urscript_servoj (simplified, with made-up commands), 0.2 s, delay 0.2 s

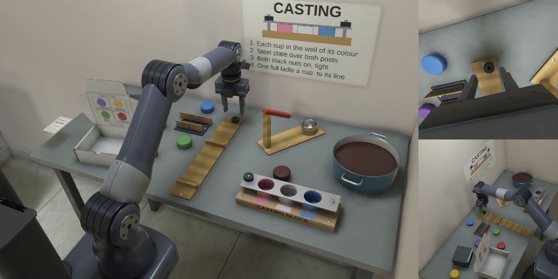R joints 6 57 41 0 82 -8, 676 -68 64, 1 0 -100, 4 -100 0, 52. Torso joints 402. Base. Camera -336 -528 824, 68 39 -62, 42 -90 -10
servoj([0.1100, 0.9875, 0.7142, -0.0025, 1.4306, -0.1479])
rq_move(135)
set_torso([0.402])
set_base([0.000, 0.000, 0.0000])

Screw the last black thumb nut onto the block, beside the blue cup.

servoj([0.1115, 0.9908, 0.7232, 0.0032, 1.4132, -0.1589])
set_base([0.000, 0.000, 0.0005])
